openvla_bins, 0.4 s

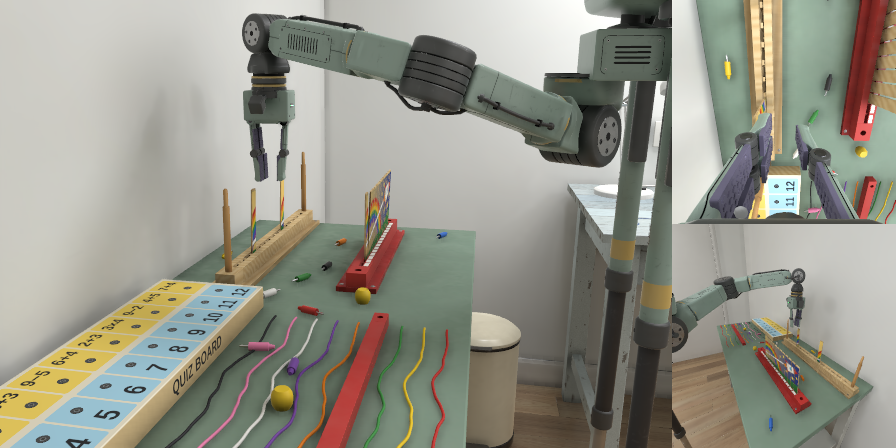R -121 -100 1221, 0 97 24, 98 5 -21, 25. Base. Camera 1145, 0 -97 -23

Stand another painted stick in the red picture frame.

101 149 138 127 129 126 53 128 128 128
